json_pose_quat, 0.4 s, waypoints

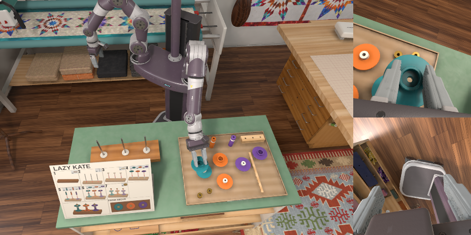R 205 -418 1031, 0 0 -100, -93 -38 0, 94. L 514 472 1024, 49 51 -71, 72 -69 1, 35. Base. Camera 993 588 2021, -53 -28 -80, -50 87 2
{"right": {"position": [0.205, -0.418, 1.031], "rotation": [0.003, 0.830, -0.558, 0.000], "gripper": 0.094}, "left": {"position": [0.514, 0.472, 1.024], "rotation": [0.147, -0.849, -0.363, -0.354], "gripper": 0.035}, "base": [0.000, 0.000, 0.000]}

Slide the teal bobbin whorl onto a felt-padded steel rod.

{"right": {"rotation": [0.002, 0.830, -0.558, 0.000]}, "left": {"position": [0.569, 0.322, 1.052], "rotation": [0.114, -0.879, -0.287, -0.364], "gripper": 0.000}, "base": [0.000, 0.000, -0.001]}
